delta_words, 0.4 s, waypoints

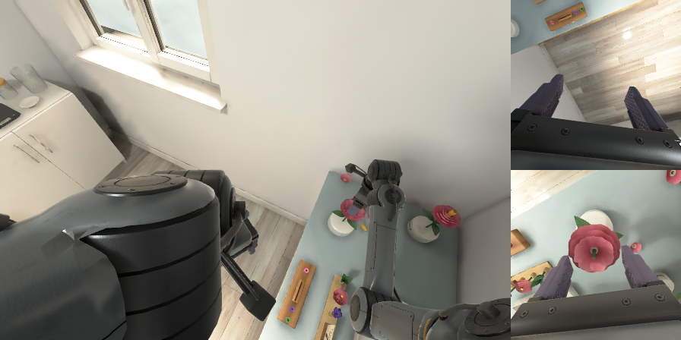R 369 750 355, 1 100 0, 66 0 75, 75. L -56 392 81, 0 100 0, -85 0 -53, 94. Base. Camera 1755, 0 83 56, 100 0 0

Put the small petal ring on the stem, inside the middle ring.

R right 19 up 8 away 59 tipnear 2 ccw 23 tipright 3 close 5 L right 0 B500500500
